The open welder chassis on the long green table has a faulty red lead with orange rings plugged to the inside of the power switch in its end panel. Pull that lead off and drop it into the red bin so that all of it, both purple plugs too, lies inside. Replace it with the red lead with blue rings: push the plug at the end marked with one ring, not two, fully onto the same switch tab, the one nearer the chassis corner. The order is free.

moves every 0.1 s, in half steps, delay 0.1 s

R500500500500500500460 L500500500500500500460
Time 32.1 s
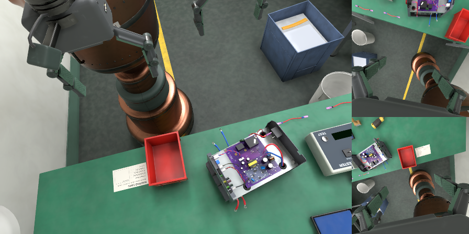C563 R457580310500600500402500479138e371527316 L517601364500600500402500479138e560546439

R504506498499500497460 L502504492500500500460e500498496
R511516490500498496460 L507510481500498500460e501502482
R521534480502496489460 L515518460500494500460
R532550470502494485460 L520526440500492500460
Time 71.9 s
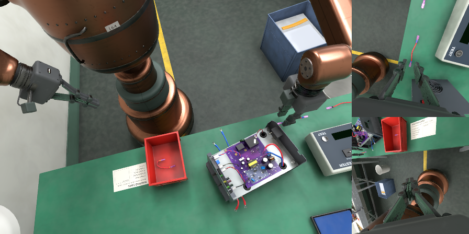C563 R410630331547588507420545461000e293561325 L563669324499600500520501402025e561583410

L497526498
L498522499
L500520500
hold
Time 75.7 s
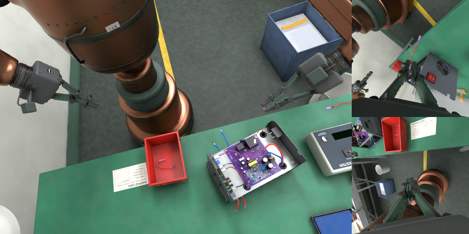C563 R410630331547588507420546461000e293562325 L547651328427565479550531419007e559599420

R513498494 L478490501497476543500
R528498484499500502500 L478490498495476544500
R553496471498500503500 L479494496495474544500
R573496460497500505500 L481496493496474542500
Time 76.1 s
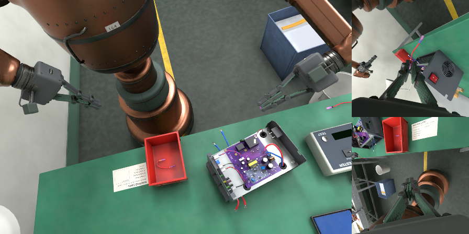C563 R413629329546588507420545461000e295562324 L543649328417544466552542426007e556607425

R594494449496500507500 L481494493496472542500
R608492441496502507500 L482494491494474541500
R618490436496502507500e635492444 L481494493494472541500
R622490434496502507500 L484492492494472541500
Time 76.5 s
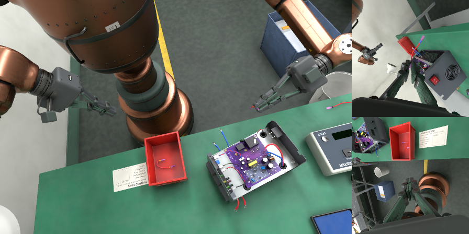C563 R426629322543590506418542460000e311563314 L540648327415525454552552432007e552616431

R622490434495500509500 L484492492495470539500
R622492434493500508500 L485492491495470539500
R622492434493500508500 L483494490495468539500
R623492432494502506500 L484494488495468539500
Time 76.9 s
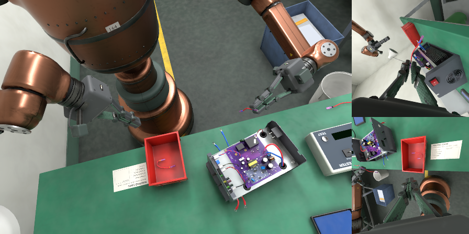C563 R450627309538592504416536459000e335562307 L537647325422502438550563440007e545626439

R623490432494502506500 L483492490498468538500
R621490431494502506500 L485492491498468538500
R620490433493502508500 L483490490499466537500
R620492433493502508500 L483490490499466537500
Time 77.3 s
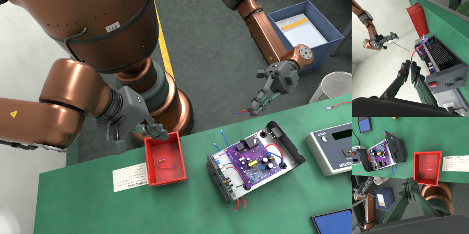C563 R471626298533594502414531459000e359562306 L534646323436485424545573448007e535635447

R611498441494502506500 L480488490500466535500
R597508449493500503500 L480488490502466536500
R572524462493500503500 L480488490502466536500
R553540474 L481488489503466534500
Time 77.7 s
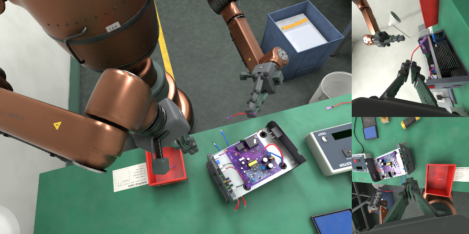C563 R489626288529596501413527458000e384562312 L531644321457474413538582457007e522645455

R537558485 L486490489504466535500
R529568492 L490492489507464535500
R519566495 L495494490507464535500
R514554497 L496496491508464533500
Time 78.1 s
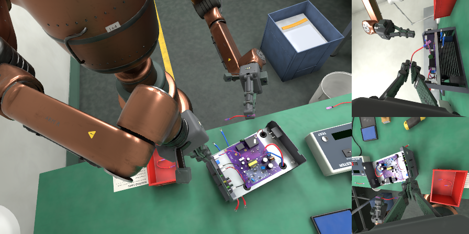C563 R496635286528596499413525458000e396567317 L529642319481471406528590466007e506652460

R508532498 L499500490510466534500
L501502491511466532500
L501508494513466533500
L503510495513466533500
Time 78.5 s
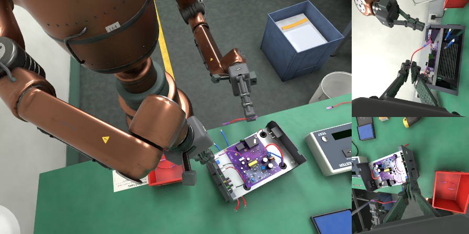C563 R498641286529596499413526458000e398571319 L529642317506475403515596476007e489657461

L504518498515466533500
L505522499518468532500
L505524503517470529500
L505522503516472528500
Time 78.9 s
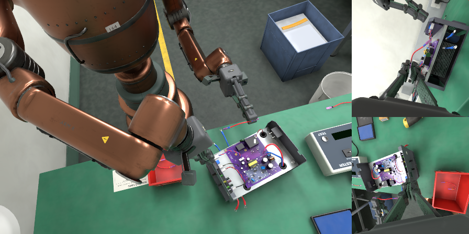C563 R498641286529596498413526458000e398571318 L530645317529487405500599487007e472660458

L508518498513476522500
L509516489509482517500
L513516482505490510500
L514516476503494507500
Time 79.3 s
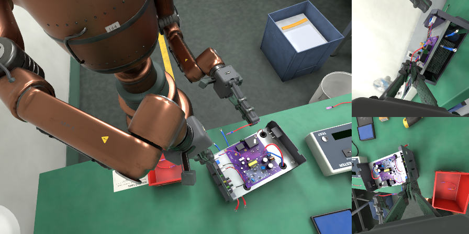C563 R498641286529596498413526458000e398571318 L531649316542498409489599493007e460661452

L518516471
L521514466
L521516466
L519514469
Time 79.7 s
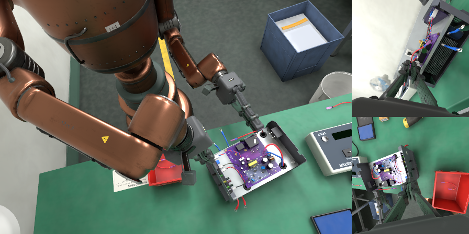C563 R498641286529596498413526458000e398571318 L534651311543500410487599494007e460663446

L511510478
L506506490
hold
hold
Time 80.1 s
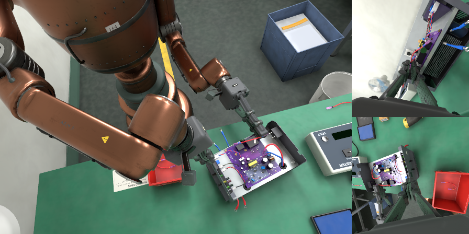C563 R498641286529596498413526458000e398571318 L536653307543500410487599494007e462663442

hold
R500504500
R504514500
R507524500
R510530499
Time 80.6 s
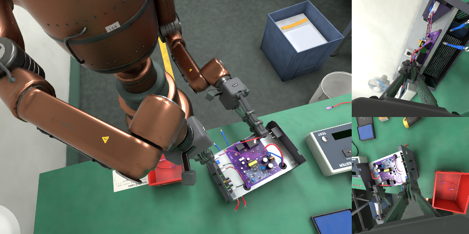C563 R498641286529596498413526458000e398572319 L536653307543500410487599494007e462663442

R509532501
R512536500
R512538500
hold
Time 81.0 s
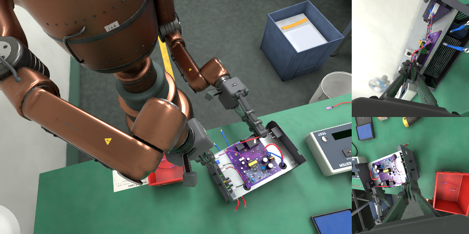C563 R498643285529596499413526458000e400573320 L536653308543500410487599494007e462663441

L505504496
hold
hold
R512536500
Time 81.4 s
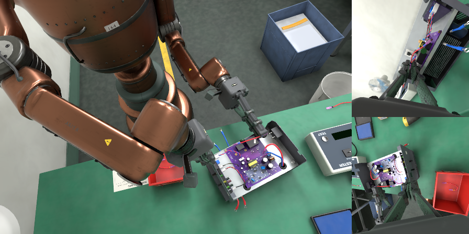C563 R498643285529596500413526458000e401573320 L536653308543500410487599494007e462663441

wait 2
L503502495
L503500495
hold
L503502495
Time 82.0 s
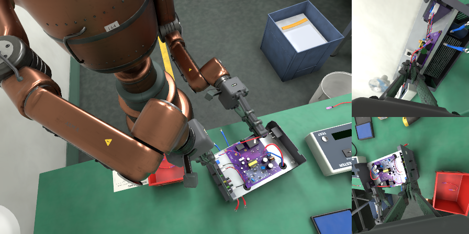C563 R498643285529596500413526458000e401573320 L536653307543500410487599494007e462663441

hold
hold
hold
hold
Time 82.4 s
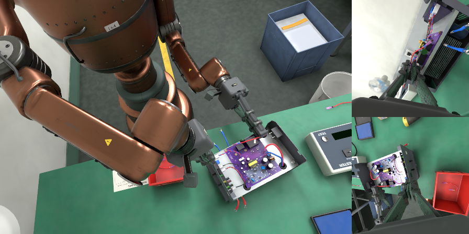C563 R498643285529596500413526458000e401573320 L536652307543500410487599494007e462663441

L506506494
L509508494
hold
hold
hold
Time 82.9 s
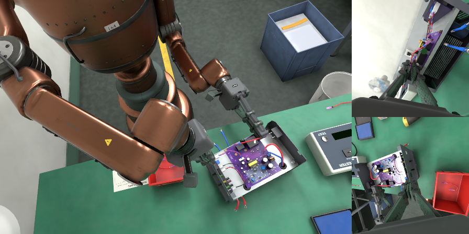C563 R498643285529596500413526458000e401573320 L536653307543500410487599494007e462663440

hold
L505504499
L507506500
L512506500
L512506500
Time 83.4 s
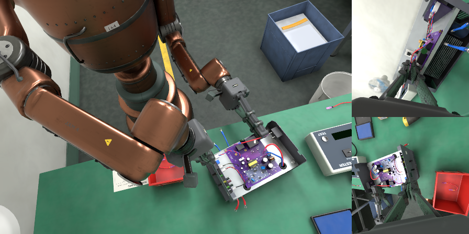C563 R498643285529596500413526458000e401573320 L537653307543500410487599494007e463663441

L513506498
hold
R512538500 L514506497
L513506494
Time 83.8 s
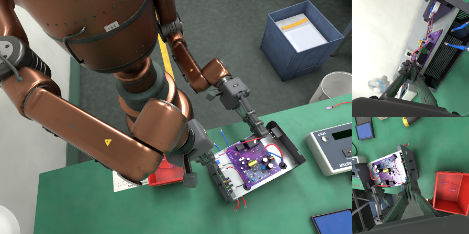C563 R498643285529596500413526458000e401573320 L537653307543500409487599494007e464664441

L508504491
hold
L509506494
R513538501 L508508495
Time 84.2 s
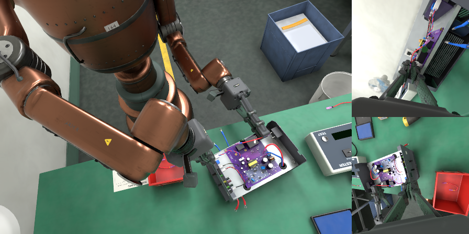C563 R498643285529596499413526458000e401573320 L538653307543500410487599494007e463664441

L507512497501500498500
L507514497502500497500
L508516498506500494500
L508518498507500492500
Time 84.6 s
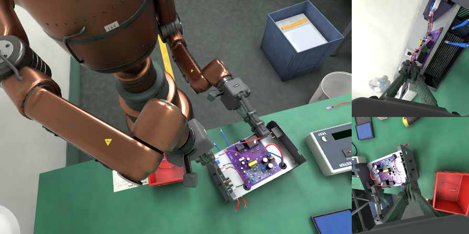C563 R498643285529596499413526458000e401573320 L538653307543499410489599493007e463664440

L510516499508500491500
L510516499509500489500
L512512500509500489500
L513512501508498491500
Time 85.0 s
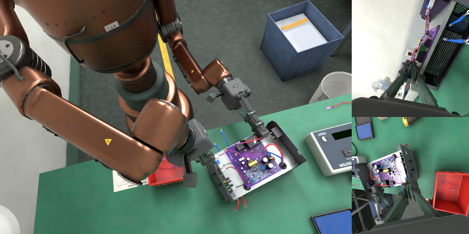C563 R498643285529596499413526458000e401573320 L538653307543499410495600496007e464664441

L512510500506498494500
R512538500
hold
hold
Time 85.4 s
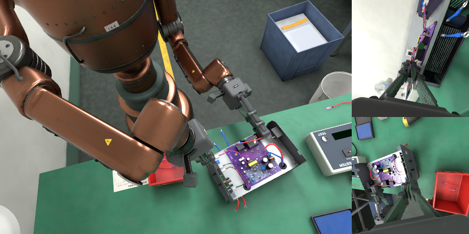C563 R498643285529596499413526458000e401573320 L538654307543499410500600499007e465664441

L508508498
L508508498502498501500
L512508500502496501500
L518508501
L521510504502494501500
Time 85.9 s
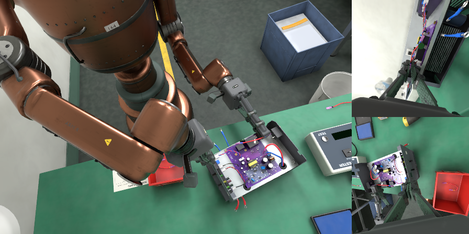C563 R498643285529596500413526458000e401573320 L538654307544499410500600500007e464664441

L525510506
L525510506502494501500
R512540500
hold
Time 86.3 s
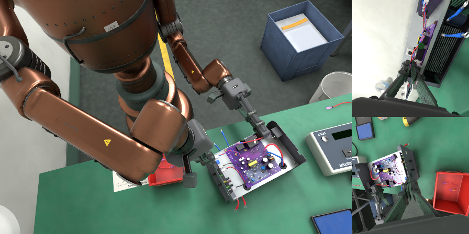C563 R498643285530596500413527458000e401574320 L538654307544499410500600499007e464664441

R513540501 L526510507502494501500
hold
hold
L518508501502498501500
R512540500 L507508497502502501500
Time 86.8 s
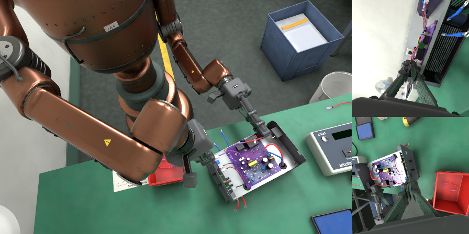C563 R498643285529596500413527458000e401574321 L539654308544499410500600499007e464664441

L501508494
L495508492
R513540501 L495508492
L495508492
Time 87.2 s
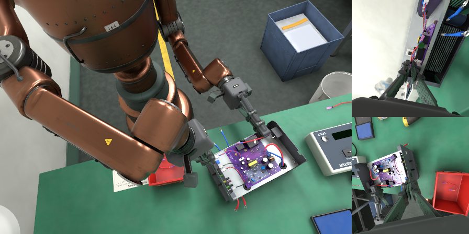C563 R498643285529596499413526458000e401573320 L539654308543499410500600499007e465664441

L495508492
hold
hold
L499508495502502501510
L503508495502502501509
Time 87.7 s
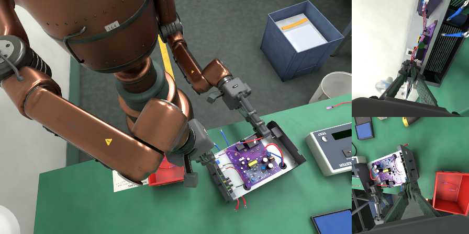C563 R498643285529596499413526458000e401573320 L539654308544499410500600499007e463664441

L505508496
R513538501 L508504502
R509526501 L501504514
R502508501 L491504527502500501514
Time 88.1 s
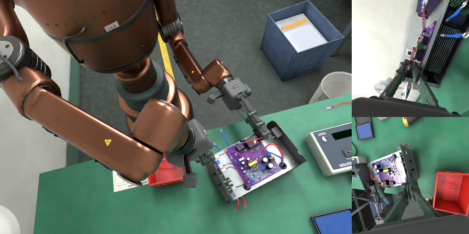C563 R498643285529596500413526458000e401573320 L538654307543500410500600500016e464664441

R495482501 L480502544
R485452502 L472492558
R475414503 L466474571
R467392504 L462456578
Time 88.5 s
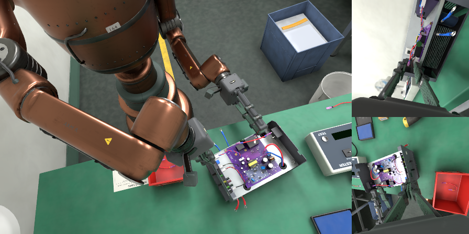C563 R498641285529596498413525458000e398571318 L536654314544501410499600501030e462663448

R467396504 L462446575
R473410502 L467448569
R477430503 L474456554
R483450501 L480466541
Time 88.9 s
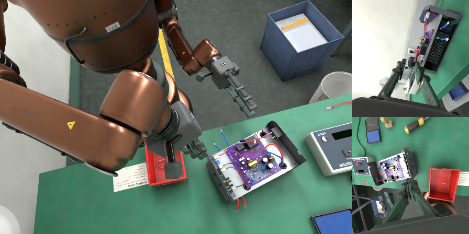C563 R493626286529596498413526458000e391561314 L530648325544501410499600501030e458659462

R490472501 L488480523
hold
R500498500
hold
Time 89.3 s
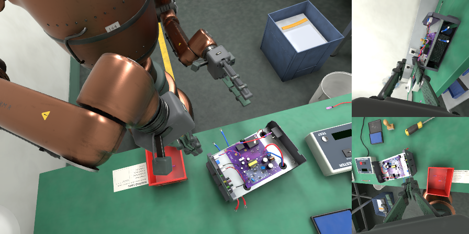C563 R490617286529596498413526458000e389557314 L527642332544501410500600501030e457656468

hold
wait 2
L497500501
R500502500 L496498502
hold
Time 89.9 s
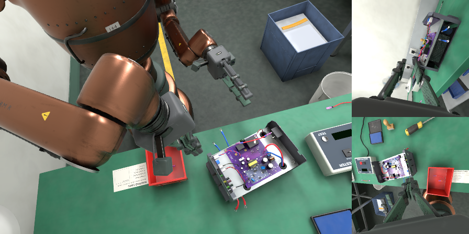C563 R491617286529596498413526458000e389558314 L527642332544501410500600501030e457656468

L496498502
hold
hold
hold
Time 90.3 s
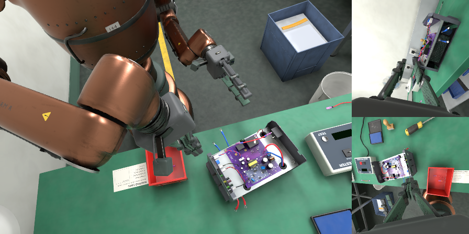C563 R491617286529596498413526458000e389558314 L527642332544501410500600501030e456656468

hold
hold
hold
hold
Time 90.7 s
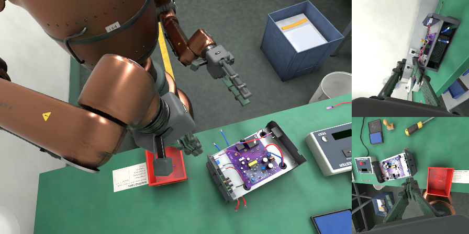C563 R491617286529596498413526458000e389558314 L527642332544501410500600501030e456656468

hold
hold
hold
hold
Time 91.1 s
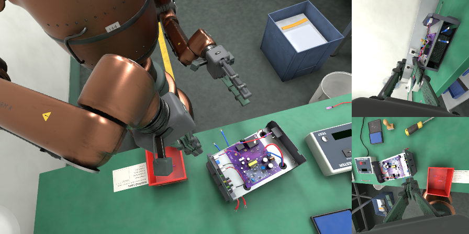C563 R491617286529596498413526458000e389558314 L527642332544501410500600501030e456656468

done
